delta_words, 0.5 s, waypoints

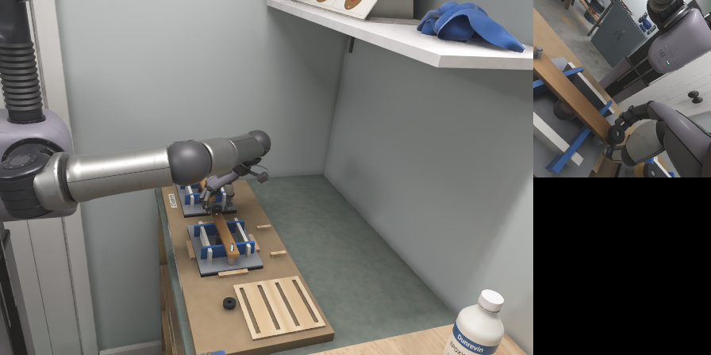R -75 584 956, 0 100 1, -96 1 -28, 32, tips 12 16 105, 20 61 105, 5 61 105, -9 34 50. Base. Camera 679, 4 45 89, 100 -9 0

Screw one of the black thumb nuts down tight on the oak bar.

R up 1 near 1 tipnear 1 ccw 74 open 1t500500500i500501500m500500500r500499504 B500500500
